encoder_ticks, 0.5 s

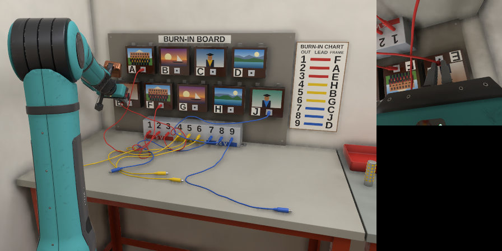R joints -33 2 106 -50 27 61, 754 354 970, 82 12 -56, -14 99 0, 10. Camera -325 -465 1277, 86 41 -30, 43 -90 -1
1676,2076,3257,1481,2353,2741,10

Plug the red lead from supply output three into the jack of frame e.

1680,2084,3263,1462,2341,2761,0
